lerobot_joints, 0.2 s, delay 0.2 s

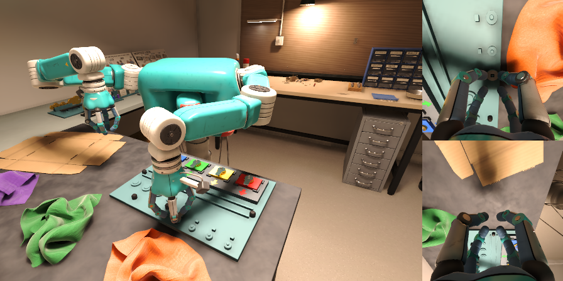R joints 93 58 -59 114 104 -101 -40, 409 -175 942, 0 -1 -100, -47 88 -1, 23, tips 0 -19 123, 19 0 123, 0 18 123, -19 0 124. L joints 91 28 -65 50 -95 95 68, 613 136 845, 0 -1 -100, 89 46 -1, 29, tips 0 21 123, 21 0 123, 0 -21 123, -21 0 123. Torso joints 305. Base. Camera 955 319 1221, -86 -22 -46, -23 97 -3
{"right_j1.pos": 92.6, "right_j2.pos": 57.5, "right_j3.pos": -59.0, "right_j4.pos": 113.5, "right_j5.pos": 104.1, "right_j6.pos": -101.1, "right_j7.pos": -39.9, "right_grip.pos": 19, "right_thumb_x.pos": 0.0, "right_thumb_y.pos": -18.7, "right_thumb_z.pos": 123.4, "right_index_x.pos": 18.6, "right_index_y.pos": 0.0, "right_index_z.pos": 123.4, "right_middle_x.pos": 0.0, "right_middle_y.pos": 18.1, "right_middle_z.pos": 122.8, "right_ring_x.pos": -18.5, "right_ring_y.pos": 0.0, "right_ring_z.pos": 123.5, "left_j1.pos": 91.4, "left_j2.pos": 27.8, "left_j3.pos": -65.3, "left_j4.pos": 50.0, "left_j5.pos": -94.7, "left_j6.pos": 94.6, "left_j7.pos": 67.6, "left_grip.pos": 23, "left_thumb_x.pos": 0.0, "left_thumb_y.pos": 20.8, "left_thumb_z.pos": 122.9, "left_index_x.pos": 21.0, "left_index_y.pos": 0.0, "left_index_z.pos": 123.2, "left_middle_x.pos": 0.0, "left_middle_y.pos": -21.4, "left_middle_z.pos": 123.2, "left_ring_x.pos": -21.3, "left_ring_y.pos": 0.0, "left_ring_z.pos": 123.2, "t1.pos": 305.4, "forward.pos": 0.0, "left.pos": 0.0, "turn_left.pos": 0.0}

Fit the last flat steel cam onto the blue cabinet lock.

{"right_j1.pos": 92.6, "right_j2.pos": 57.5, "right_j3.pos": -59.0, "right_j4.pos": 113.5, "right_j5.pos": 104.1, "right_j6.pos": -101.1, "right_j7.pos": -39.9, "right_grip.pos": 19, "right_thumb_x.pos": 0.0, "right_thumb_y.pos": -18.4, "right_thumb_z.pos": 123.2, "right_index_x.pos": 19.0, "right_index_y.pos": 0.0, "right_index_z.pos": 123.2, "right_middle_x.pos": 0.0, "right_middle_y.pos": 18.4, "right_middle_z.pos": 123.0, "right_ring_x.pos": -19.0, "right_ring_y.pos": 0.0, "right_ring_z.pos": 123.3, "left_j1.pos": 91.2, "left_j2.pos": 27.5, "left_j3.pos": -65.5, "left_j4.pos": 49.4, "left_j5.pos": -94.8, "left_j6.pos": 94.3, "left_j7.pos": 68.2, "left_grip.pos": 23, "left_thumb_x.pos": 0.0, "left_thumb_y.pos": 21.0, "left_thumb_z.pos": 122.9, "left_index_x.pos": 21.0, "left_index_y.pos": 0.0, "left_index_z.pos": 123.5, "left_middle_x.pos": 0.0, "left_middle_y.pos": -21.0, "left_middle_z.pos": 122.6, "left_ring_x.pos": -21.1, "left_ring_y.pos": 0.0, "left_ring_z.pos": 122.7, "t1.pos": 305.5, "forward.pos": -0.1, "left.pos": 0.0, "turn_left.pos": 0.0}
